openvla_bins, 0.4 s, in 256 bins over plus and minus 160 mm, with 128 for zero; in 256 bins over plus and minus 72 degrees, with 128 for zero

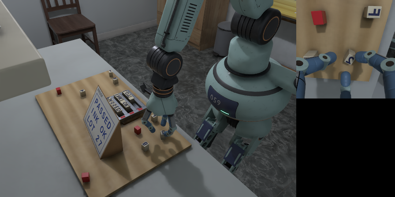R 42 98 787, 0 78 62, 99 -10 14, 36, tips 0 -26 146, 23 13 147, -22 13 147. Base. Camera 1429, 0 -78 -62

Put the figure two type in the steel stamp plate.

127 134 134 128 126 127 65 128 128 128 128 128 128 128 128 128 128 128 128
